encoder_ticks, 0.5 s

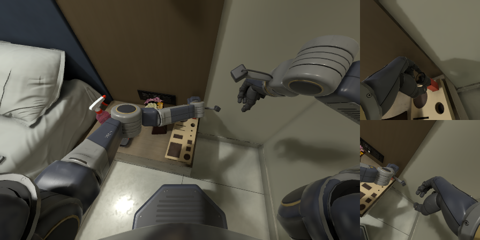R joints 63 96 -61 126 77 -98 68, 403 -215 430, 0 0 -100, 99 -14 0, 23, tips 15 28 124, 24 66 125, 7 66 125, -10 40 66, -22 40 59. L joints -12 66 -94 44 22 -52 84, 638 -99 127, 21 0 -98, -98 4 -21, 24, tips 14 -20 124, 16 -73 125, 6 -45 69, -10 -42 62, -21 -41 56. Torso joints 258. Base. Head 0 54. Camera 106 -1 757, 58 0 -82, 0 -100 0
2768,3139,1355,3486,2921,936,2822,23,15,28,124,24,66,125,7,66,125,-10,40,66,-22,40,59,1914,2798,974,2544,2303,1453,3004,24,14,-20,124,16,-73,125,6,-45,69,-10,-42,62,-21,-41,56,258,0,0,2048,2047,2667

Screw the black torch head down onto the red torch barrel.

2768,3139,1355,3486,2921,936,2822,22,15,28,124,24,66,125,7,66,125,-10,40,66,-22,40,59,1914,2798,974,2544,2303,1453,3004,3,12,-43,119,18,-50,120,6,-45,69,-10,-42,61,-21,-41,56,258,0,0,2048,2047,2667
